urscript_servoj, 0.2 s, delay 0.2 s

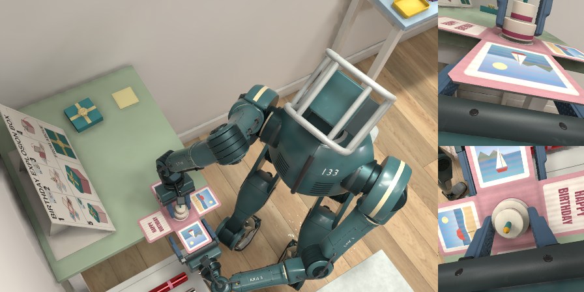R joints 132 -11 147 133 88 50 16, 330 -278 825, 15 30 -94, 90 -44 0, 48. L joints 38 -9 -58 47 -58 70 -104, 357 -226 765, -45 -89 0, -89 45 0, 110. Torso joints 306. Base. Camera 852 41 2285, -47 -20 -86, -53 84 9
servoj([2.3067, -0.1908, 2.5677, 2.3200, 1.5388, 0.8733, 0.2725]) # right
rq_move(145) # right
servoj([0.6677, -0.1547, -1.0085, 0.8118, -1.0041, 1.2266, -1.8067]) # left
rq_move(0) # left
set_torso([0.306])
set_base([0.000, 0.000, 0.0000])

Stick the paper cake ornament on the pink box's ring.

servoj([2.2680, -0.1932, 2.5676, 2.3124, 1.5831, 0.8831, 0.2425]) # right
rq_move(157) # right
servoj([0.6582, -0.1952, -1.0194, 0.7939, -1.0151, 1.1887, -1.8109]) # left
set_base([0.000, 0.000, -0.0001])
